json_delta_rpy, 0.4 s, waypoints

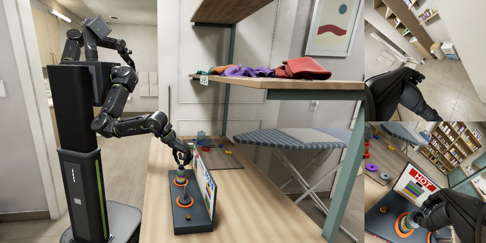R -152 -602 131, 0 0 -100, 31 -95 0, 12, tips 13 28 103, 19 54 105, 5 53 104, -9 33 54, -18 33 48. L 472 32 493, 0 0 -100, -100 0 0, 81, tips 13 10 103, 18 -89 104, 3 -90 105, -11 -90 102, -24 -88 86. Base. Camera -781 -802 493, 92 29 -27, 31 -95 2

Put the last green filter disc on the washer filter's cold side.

{"right": {"position": {"x": 0.1, "y": 0.1, "z": 1.1}, "rotation": {"roll": 0.1, "pitch": -0.1, "yaw": 0.1}, "thumb": {"thumb_x": -0.4, "thumb_y": 1.1, "thumb_z": 0.0}, "index": {"index_x": 0.6, "index_y": -0.8, "index_z": 0.7}, "middle": {"middle_x": -0.1, "middle_y": -0.1, "middle_z": 0.9}, "ring": {"ring_x": 0.0, "ring_y": 0.0, "ring_z": 1.7}, "little": {"little_x": -0.1, "little_y": -0.6, "little_z": 1.5}}, "left": {"position": {"x": 0.0, "y": -0.3, "z": 0.0}}, "base": {"forward": -0.2, "left": 0.0, "turn_left": 0.0}}
